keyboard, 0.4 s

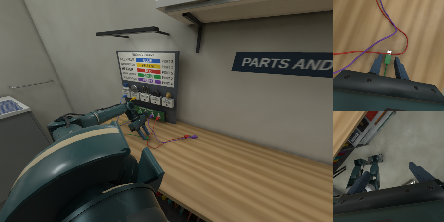R 405 198 -276, 0 100 0, 54 0 -84, 110. L -130 472 539, 46 87 -19, -38 0 -92, 34. Base. Head 57 29. Camera 502, 0 48 88, 100 0 0

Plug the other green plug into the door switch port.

L> f11
